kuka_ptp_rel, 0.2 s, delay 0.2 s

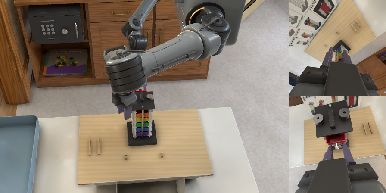R joints 14 43 -60 120 -47 -28 32, 239 -15 214, 0 64 -77, 100 0 0, 34. L joints 101 39 -129 130 -59 -14 -151, 318 194 300, 0 0 -100, 55 -83 0, 32. Torso joints 677. Base. Camera 352 1223 1449, -8 -69 -72, -100 9 1

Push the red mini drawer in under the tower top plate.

R: PTP_REL {A1 0.29, A2 -1.30, A3 -0.36, A4 -0.55, A5 -0.16, A6 -0.79, A7 0.23}
L: PTP_REL {A1 0.04, A2 0.08, A3 -0.04, A4 0.02, A5 -0.02, A6 0.00, A7 -0.06}
